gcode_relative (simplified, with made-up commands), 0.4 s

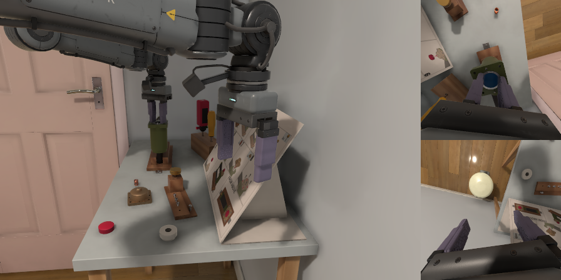R 253 -240 239, 0 0 -100, 0 100 0, 94. L 312 339 182, 0 0 -100, -62 78 0, 32. Base. Camera -11 -576 414, 49 82 -31, 86 -51 2

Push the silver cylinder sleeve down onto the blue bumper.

T2 G91 G1 X1.0 Y-1.2 Z11.8
